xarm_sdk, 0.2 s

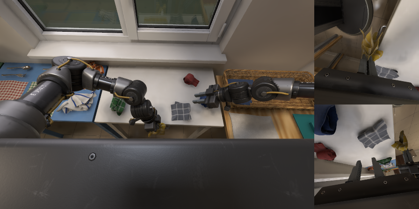R 442 -211 929, 25 65 -72, -93 37 0, 31. L 306 1 859, -8 -30 -95, 100 -3 -7, 3. Base. Head 0 64. Camera 112 0 1538, 44 0 -90, 0 -100 0
right.set_servo_cartesian([441.7, -211.4, 929.1, 179.9, 44.1, -111.5])
right.set_gripper_position(237)
left.set_servo_cartesian([306.4, 0.8, 858.9, -175.6, 17.5, 89.6])
left.set_gripper_position(22)
base.move(0.0, 0.0, 0.0)
head.move(0.1, 64.2)

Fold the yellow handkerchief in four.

right.set_servo_cartesian([441.8, -211.4, 928.9, 179.8, 44.1, -111.5])
left.set_servo_cartesian([320.6, 0.7, 849.6, -170.3, 17.5, 91.2])
left.set_gripper_position(26)
